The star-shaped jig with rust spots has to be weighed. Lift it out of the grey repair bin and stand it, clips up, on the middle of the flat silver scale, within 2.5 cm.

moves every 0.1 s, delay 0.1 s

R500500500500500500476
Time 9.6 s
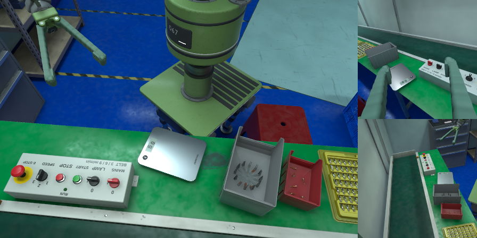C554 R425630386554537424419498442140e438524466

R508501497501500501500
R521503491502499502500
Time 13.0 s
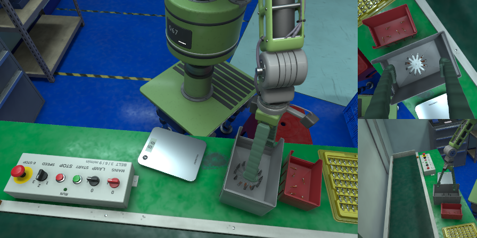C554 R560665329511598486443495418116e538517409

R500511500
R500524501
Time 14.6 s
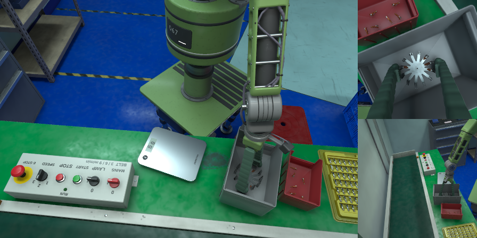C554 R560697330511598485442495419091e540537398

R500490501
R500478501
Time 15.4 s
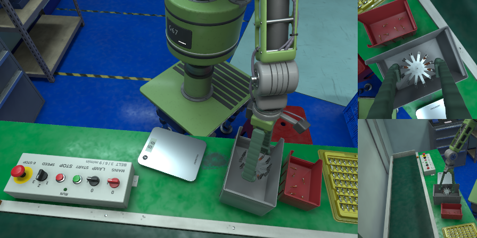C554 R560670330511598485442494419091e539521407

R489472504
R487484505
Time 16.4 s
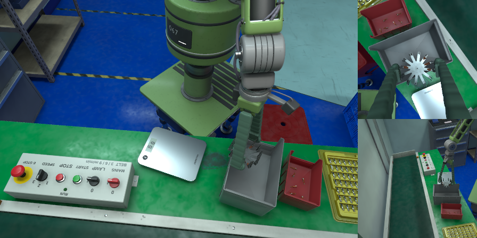C554 R547659334512598485442494419091e532510414

R453498516
R453499516
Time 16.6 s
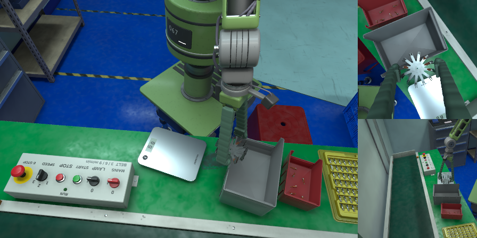C554 R537659338512598485442495419091e527508416

R454500516501500501500
R454502516
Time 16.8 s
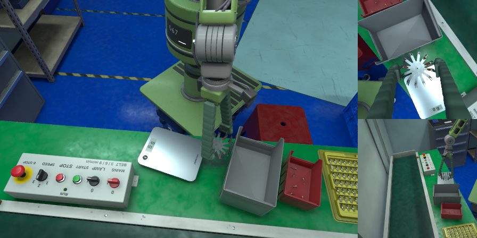C554 R527659342512598485442495419091e521506418

R454504516
R454507515
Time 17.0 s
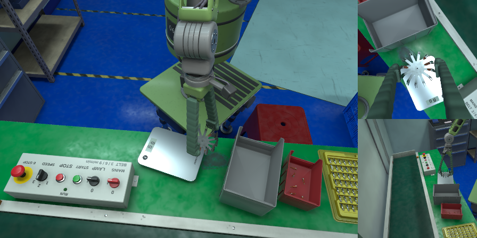C554 R516660345512598485442495419091e515505419

R456515515
R461523513
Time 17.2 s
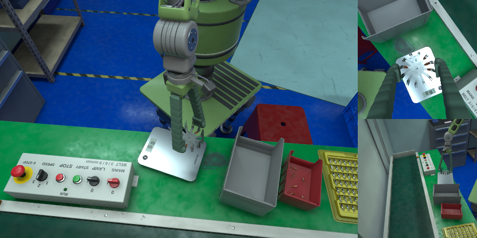C554 R506662349512598485442495418091e510504420

R472533510
R484542506
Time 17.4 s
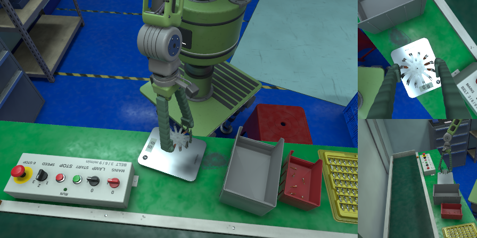C554 R498668352512598486442495418091e504507419

R493545502
R498542500
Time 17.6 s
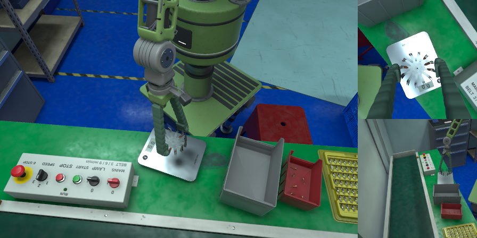C554 R495678353512598486442496418091e500513414

R500533500
R500523501
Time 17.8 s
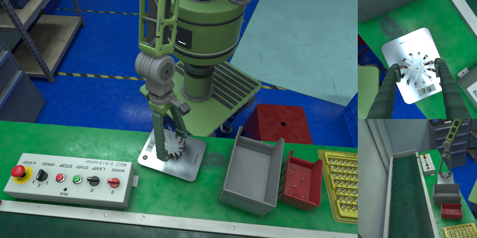C554 R495687353511598487442496418091e499519410

R500515500
R500510500
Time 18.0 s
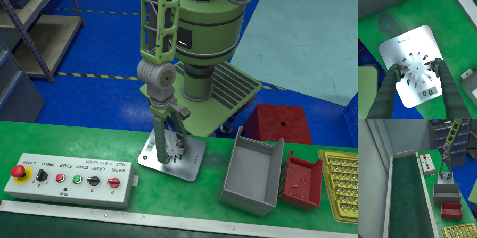C554 R495691353511598486442495418091e498523407

R500505500
R500501500
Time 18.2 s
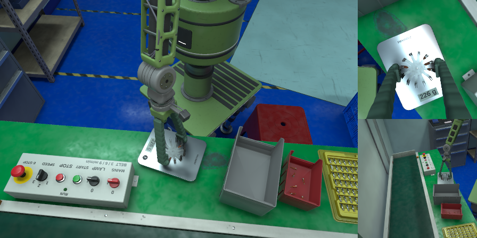C554 R495693353511598486442495418091e498525406

hold
hold
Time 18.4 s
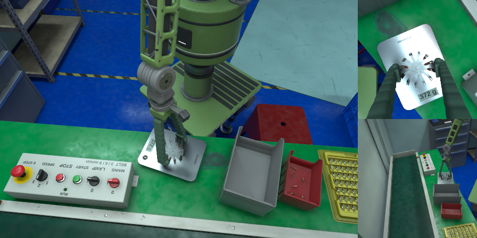C554 R495693353512598486442495418091e498525406

R500501500500500500517
hold
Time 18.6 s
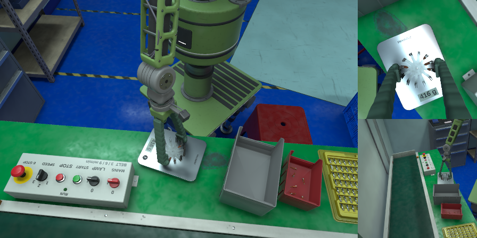C554 R495693353512598486442495418091e498525406

hold
hold
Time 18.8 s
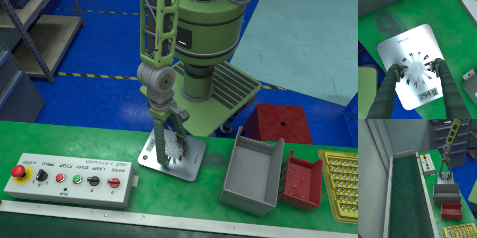C554 R495693353512598486442496418095e498526406

hold
hold
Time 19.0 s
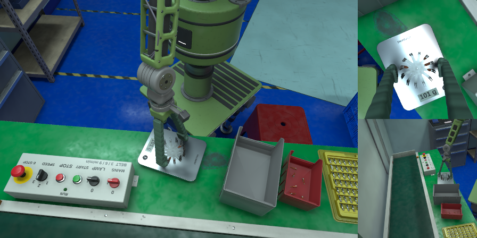C554 R495693353512598486442495418108e498526406

R500492500500500500511
R500478500
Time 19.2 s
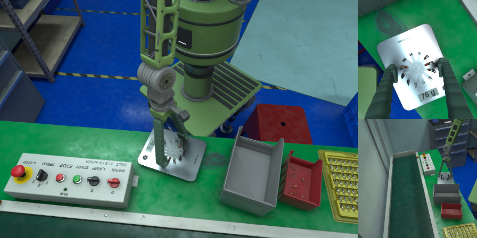C554 R495693353512598486442495418109e498526406

R500463501499500500500
R501453503497500501500
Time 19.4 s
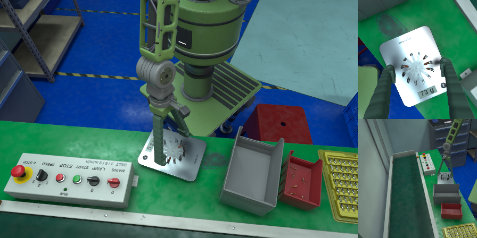C554 R495687353512598486442495418119e498522408

R502450510494500501500
R504452519493500501500
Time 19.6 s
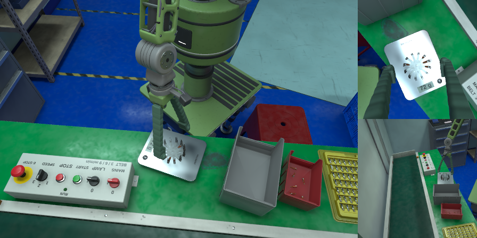C554 R495675354510598482442491419119e500514414

R504460523493500501500
R504470520495500501500
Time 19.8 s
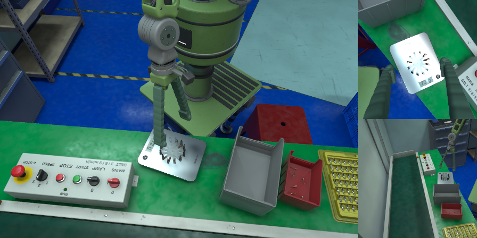C554 R496667357510597477442487419119e502504423

R503482513
R502493506
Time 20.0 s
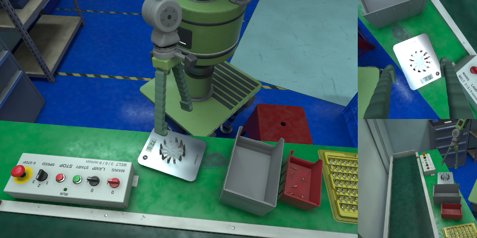C554 R497659363508596472442482420119e504497430

R500500501
hold
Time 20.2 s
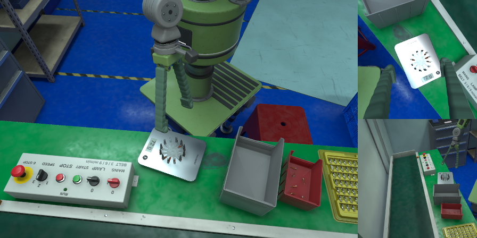C554 R497658364508596473442482420119e505495432

R500501500500500500500
hold
